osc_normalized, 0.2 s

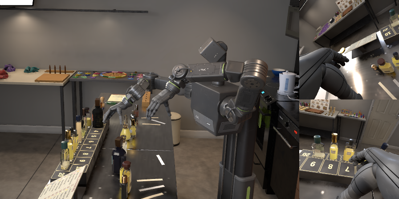R 527 -239 1149, 32 38 -87, 77 -64 0, 81, tips 13 -9 104, 18 87 105, 3 88 105, -11 88 102, -23 87 86. L 447 169 1308, 0 0 -100, -100 0 0, 81, tips 13 10 103, 18 -89 104, 3 -89 105, -11 -90 102, -24 -88 86. Base. Camera 1060 1530 1810, -37 -89 -28, -92 38 2

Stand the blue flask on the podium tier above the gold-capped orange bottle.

[-0.002, -0.017, -0.003, 0.004, 0.000, 0.000, -1.00, 0.000, 0.000, 0.000, 0.000, 0.000, 0.000, 0.000, 0.000, 0.000, 0.000, 0.000, 0.000, 0.000, 0.000, 0.000, -0.002, -0.020, 0.003, 0.004, -0.001, 0.000, -1.00, 0.000, 0.000, 0.000, 0.000, 0.000, 0.000, 0.000, 0.000, 0.000, 0.000, 0.000, 0.000, 0.000, 0.000, 0.000, 0.006, 0.138, 0.000]
